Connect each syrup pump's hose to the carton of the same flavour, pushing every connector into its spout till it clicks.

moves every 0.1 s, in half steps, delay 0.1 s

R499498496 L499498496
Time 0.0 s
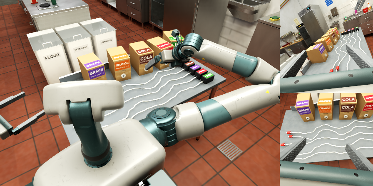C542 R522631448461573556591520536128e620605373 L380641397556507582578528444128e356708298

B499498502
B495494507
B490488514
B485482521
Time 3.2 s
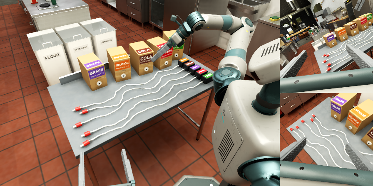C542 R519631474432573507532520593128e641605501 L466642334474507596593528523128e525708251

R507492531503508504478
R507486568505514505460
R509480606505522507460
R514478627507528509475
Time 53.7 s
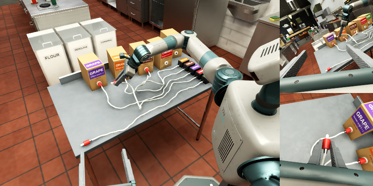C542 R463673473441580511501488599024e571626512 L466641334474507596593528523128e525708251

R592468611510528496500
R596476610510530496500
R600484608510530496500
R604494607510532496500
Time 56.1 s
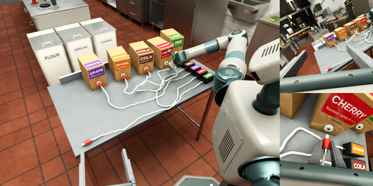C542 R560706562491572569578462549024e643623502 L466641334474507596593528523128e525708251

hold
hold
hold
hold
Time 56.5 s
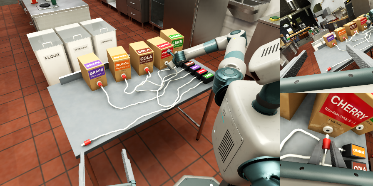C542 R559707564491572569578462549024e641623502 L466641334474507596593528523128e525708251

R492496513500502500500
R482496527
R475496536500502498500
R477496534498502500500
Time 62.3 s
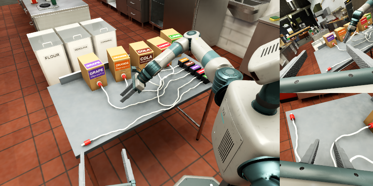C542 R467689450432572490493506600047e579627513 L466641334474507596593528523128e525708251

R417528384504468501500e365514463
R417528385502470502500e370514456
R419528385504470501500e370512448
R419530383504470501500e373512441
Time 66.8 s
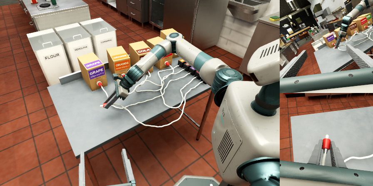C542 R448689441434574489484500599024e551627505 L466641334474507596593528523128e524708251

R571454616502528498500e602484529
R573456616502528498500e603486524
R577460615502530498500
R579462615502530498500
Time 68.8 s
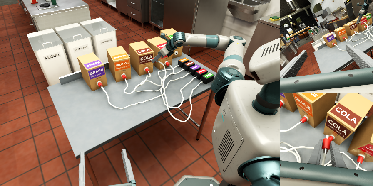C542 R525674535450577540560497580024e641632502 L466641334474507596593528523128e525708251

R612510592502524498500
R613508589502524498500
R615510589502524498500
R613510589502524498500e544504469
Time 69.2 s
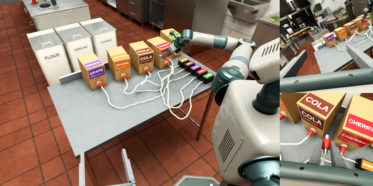C542 R543676551457577546570496571024e652633496 L466641334474507596593528523128e525708251

R613510589502524498500e536508472
R613510589502524498500e530510475
R614508591502524498500e527508478
R613510589502522498500
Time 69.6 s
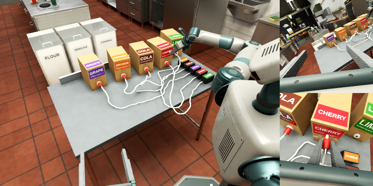C542 R562678566465578552579495561024e659634490 L466641334474507596593528523128e525708251

R613510589502524498500
R609512590502526498500
R599520592502528498500e496504503
R570542594502524500500e476514518
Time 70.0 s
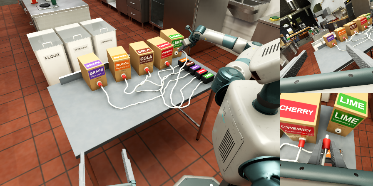C542 R581681582473578557587494549024e662634488 L466641334474507596593528523128e525708251

R533566594502518500500e455522533
R497584585502512498500e440524542
R477586572502508498500e432524545
R477560546
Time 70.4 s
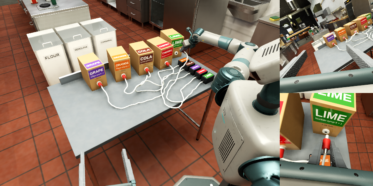C542 R586693598480578559592494539024e656637492 L466641334474507596593528523128e525708251

R485528521
hold
hold
hold
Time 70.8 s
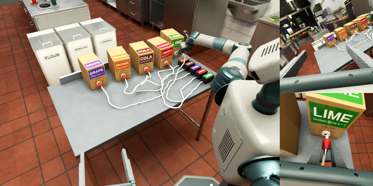C542 R584699603481578560592493538024e650639496 L466641334474507596593528523128e525708251

R500498498500500500500
hold
hold
R497528505
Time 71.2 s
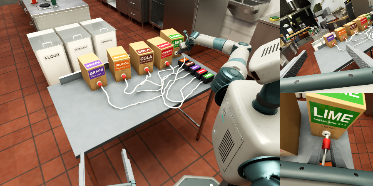C542 R584699603481578560592493538024e650639496 L466641334474507596593528523128e525708251

R494552511
R494552511
hold
hold
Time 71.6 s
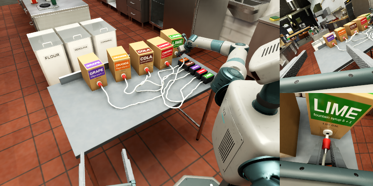C542 R582706605481578560592493538024e647641498 L466641334474507596593528523128e525708251

R504498497
hold
hold
R497498507502500502500
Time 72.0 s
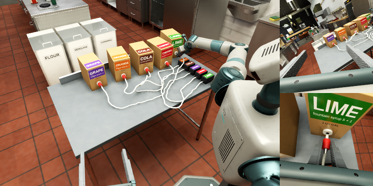C542 R583707605481578560592493538024e647641498 L466641334474507596593528523128e525708251

R494496515504502501500
R493498517509502503500
R493500517511500504500e494516501
R495500519511500504500e496516499
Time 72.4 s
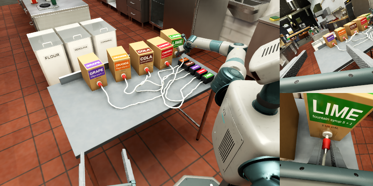C542 R581707607481576562593493537024e646642499 L466641334474507596593528523128e525708251

R493498521509500507500e492516501
R492500524501500518500e488516504
R492498524494500529500e494520499
R493496519488500540500e497530494
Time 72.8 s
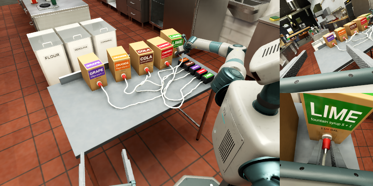C542 R581707609476574563593498537024e645643499 L466641334474507596593528523128e525708251

R495496519487500545500
R493496519487502547500
R495496517487502547500
R494496515487502547500
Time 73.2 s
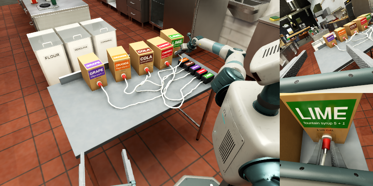C542 R580707611457572555590525537024e645649497 L466641334474507596593528523128e525708251

R496496513488502540500
R496496513493502530500
hold
hold
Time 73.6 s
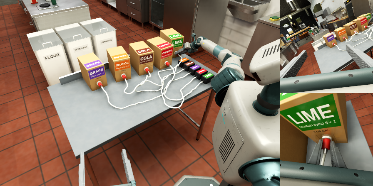C542 R580707611443566549582546533024e642656497 L466641334474507596593528523128e525708251

R495496509
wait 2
R498496502
R504498497
R503498495
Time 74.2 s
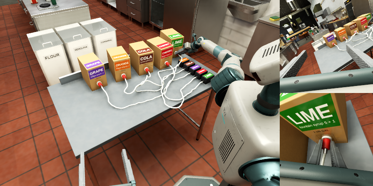C542 R580707611442565549582547533024e642657497 L466641334474507596593528523128e525708251

hold
hold
hold
R504498497500500500513
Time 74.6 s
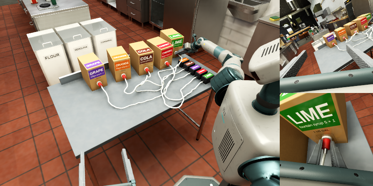C542 R580707611442564550582547533024e643658496 L466641334474507596593528523128e525708251

hold
R502496498
hold
R503492495500500500505
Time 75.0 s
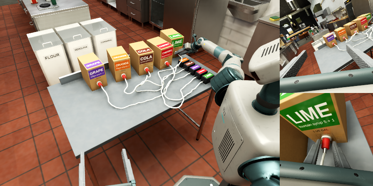C542 R580707611442564550582547533037e643658496 L466641334474507596593528523128e525708251

R512476488
R525456476502500500519e536488484
R531438463503500491500e553474475
R531430455505498483527e562454472
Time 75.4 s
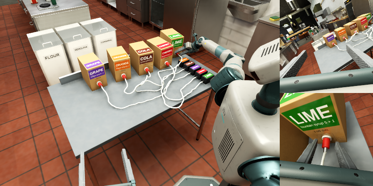C542 R582704610443565550582547533061e646656495 L466641334474507596593528523128e525708251

R528426447508498472500e565434474
R525426443511498466526
R523428442512498462500
R522430444510498462513
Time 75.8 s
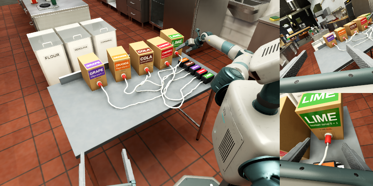C542 R587693602452570553587534535115e657646490 L466641334474507596593528523128e525708251

R519440451509498468500
R516452461506498475500
R512470476504498485500
hold
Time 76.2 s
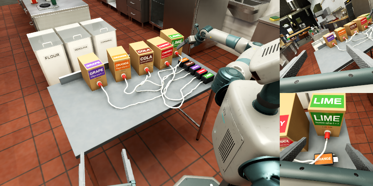C542 R590682593466575557592513537128e664633487 L466641334474507596593528523128e525708251

hold
hold
hold
hold
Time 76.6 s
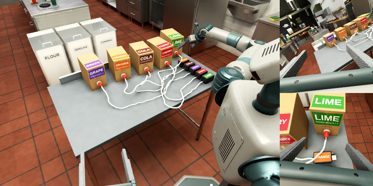C542 R591681592468575557592510538128e665632486 L466641334474507596593528523128e525708251

hold
hold
hold
hold
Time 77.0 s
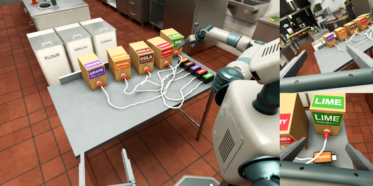C542 R591681592468575557592510538128e665632486 L466641334474507596593528523128e525708251

hold
hold
hold
hold
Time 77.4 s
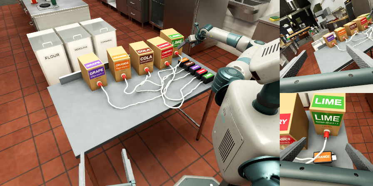C542 R591681592468575557592510538128e665632486 L466641334474507596593528523128e525708251

done
